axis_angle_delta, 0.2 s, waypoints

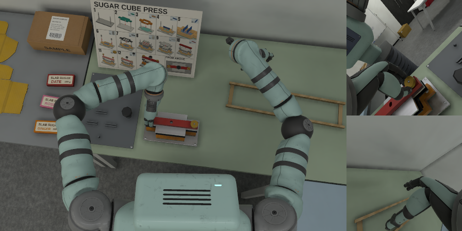R 616 -257 198, 0 0 -100, 44 -90 0, 81, tips 12 -11 103, 20 89 104, 6 90 105. L 406 119 137, 0 0 -100, 100 -7 0, 13, tips 11 -28 103, 18 -58 106, 5 -49 104. Base. Camera 83 21 1234, 29 1 -96, 4 -100 0

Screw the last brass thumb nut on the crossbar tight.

right position: -0.1 0.0 0.1; rotation: -1.00 -0.05 -0.02 0.2; thumb: 0.0 0.1 0.0; index: 0.0 0.0 0.0; middle: 0.0 0.0 0.0
left position: 0.0 0.2 0.0; rotation: 0.88 -0.29 -0.38 0.2; gripper: 0.0; thumb: 0.0 -2.6 -1.2; index: -0.1 2.0 -0.7; middle: 0.0 0.9 -0.5
base: 0.0 0.0 0.0
